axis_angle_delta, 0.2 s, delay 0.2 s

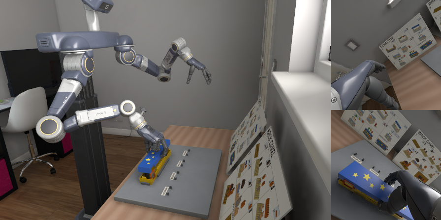R 411 -201 90, 0 0 -100, 100 0 0, 46, tips 15 14 124, 24 75 125, 7 75 126, -10 43 56, -22 42 51. L 513 234 326, 0 0 -100, -100 0 0, 96, tips 15 12 123, 21 -106 124, 4 -106 125, -13 -107 122, -28 -104 102. Base. Camera 769 -1037 579, -33 90 -30, 94 33 -5

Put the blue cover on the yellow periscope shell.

right position: 0.1 0.1 -1.5; rotation: -0.03 -0.95 0.32 0.1; gripper: 3.1; thumb: 0.2 2.9 -0.6; index: -0.2 -1.5 -0.3; middle: -0.1 -1.5 -0.4; ring: 0.0 -0.1 0.0; little: 0.1 0.0 0.0
left position: 0.0 0.0 0.0
base: 0.0 0.0 0.0
